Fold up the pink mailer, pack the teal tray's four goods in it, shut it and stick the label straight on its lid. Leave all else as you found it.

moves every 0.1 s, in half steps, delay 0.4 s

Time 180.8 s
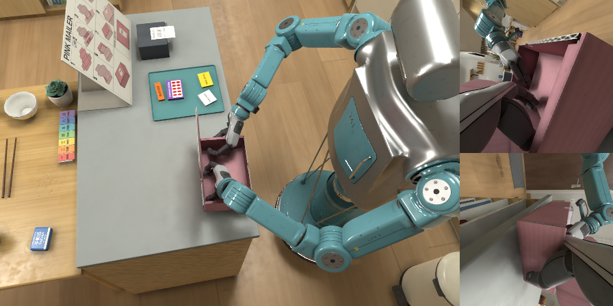C563 R493764393425565494509501400015t516538624i521570625m504566625e561725482 L490764357449586500501500400070t515495624i521411626m505410625e575735300

R449508528499492503500 L455502521500494500500t501500501
R451508527 L463494521501490497500
R467512519 L502460519504474485500
R488516508 L541424517507458473500i500499500
R499520503 L556410512514450474500t500498500i500501500e506504484
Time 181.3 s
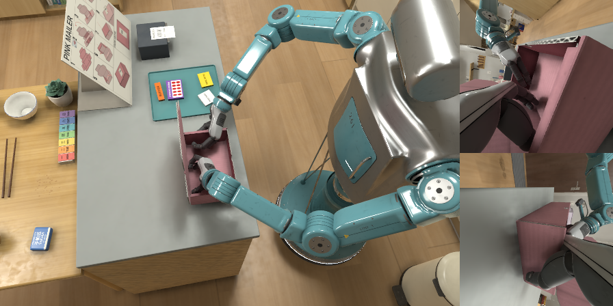C563 R479764399425566490515501401016t516537624i521571625m504566625e553714482 L479764363449586497506500400070t514496624i521411626m504410625e567729309

R499524503502498504500 L551414510521446479500m501500500e502498471
R500528504 L543422507526444486500t500503499i500499500m501499500e501492458
R500532504 L537426505531442490500t500500499i500501500m501500500e497486455
R498532505 L532428503532442494500t500501500i500500499m500499500e498488466
L528430505532442494500e495488480
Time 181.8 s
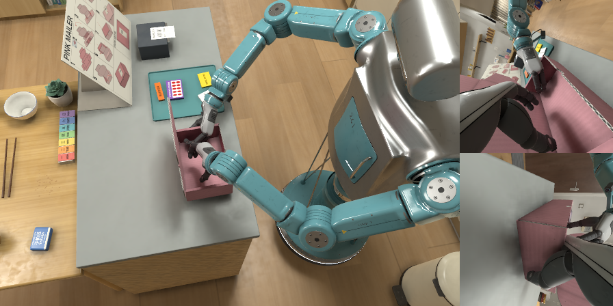C563 R474765401425566488516500401014t515539624i521571625m504566625e549709481 L485749367466593490537504407069t515495625i521411626m503412625e564726312

L526428504532442494500i500499500e489480490
L521426502531442495500e483476501
L511424504523442503500e474464514
L499420507514440511500e459440521
L485418507506438517500e454426534
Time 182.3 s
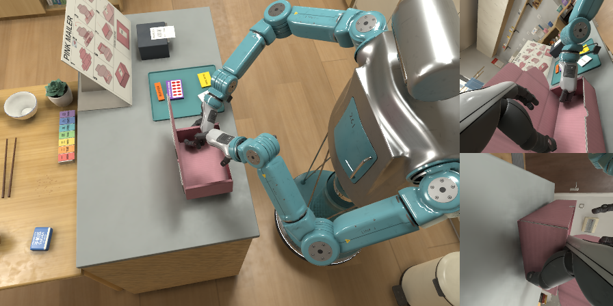C563 R474765401426566488517501401015t515539624i521571625m504566625e548709481 L495728368474597502579522443070t515496625i521411625m504411625e563723303

L469422505502440519500e460430556
L449434504500452520500
L428450502499468518500e477442537
L404468498499484516500e482436513
L396480493498494514500e485438500
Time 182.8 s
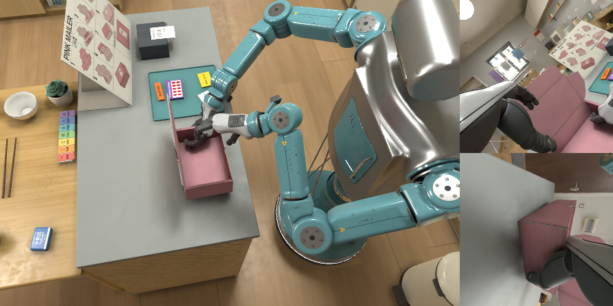C563 R474765401426566488517501401015t515539624i521571625m504566625e548709481 L496707369464593500593536497070t515496625i521410625m504411625e555711306

L428492496498500510500e493464499
hold
L492504502
hold
R500528504500498504500
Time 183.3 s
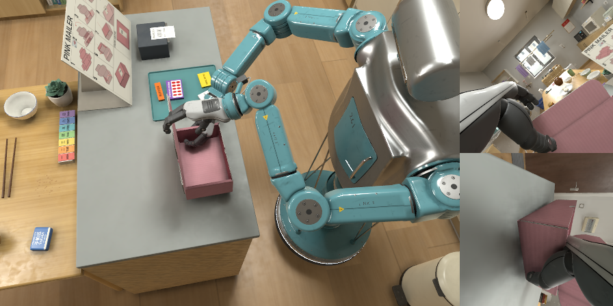C563 R474765401426566488517501401015t515539624i521571625m504566625e548709481 L475695368452587490586549516070t515496625i521410625m504411625e549694315

R500520504495498504500
R500512504493498503500
R500506504491498504500
R499498503488498503500
R501496502486500502500
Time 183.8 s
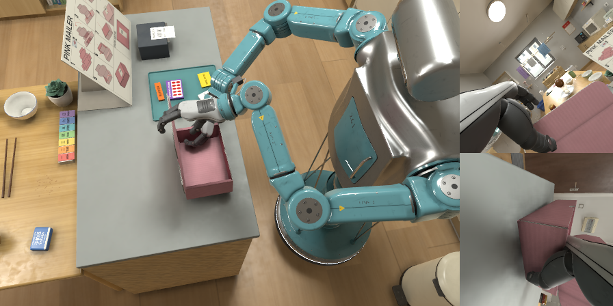C563 R474765401426567487517500401015t515539624i521570625m504566625e548709481 L473695368451586491585550515070t515496625i521410625m504411625e549693315

R500498500483500501500e518524505
R500498500483500501500
R500498500485500500500
R502502499491500500500
R500506500
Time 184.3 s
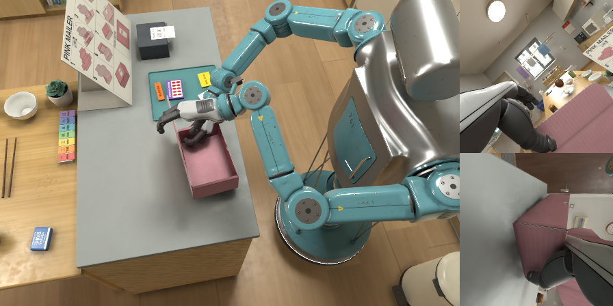C563 R474764402427565480517489402014t515540624i521571625m504566625e550709482 L473696368451587491585550515070t515496625i521410625m504411625e549693315

R500510500
R502512499
R502514499
R502516499
R502516499t501501500
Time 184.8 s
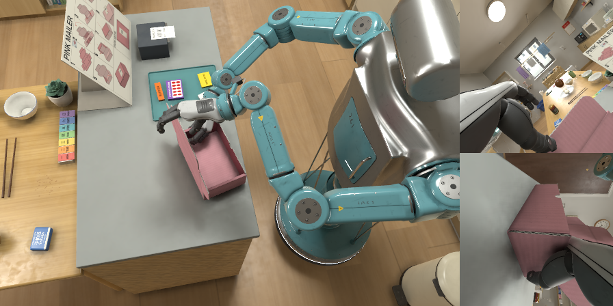C563 R473764402427564475517481403015t515539624i521571625m504567625e553715482 L473696368451587491585550515070t515496625i521410625m504411625e549693315

R502516499499498503500
hold
hold
R501516497500506504500
R502514495500512504500
R504514485498514505500
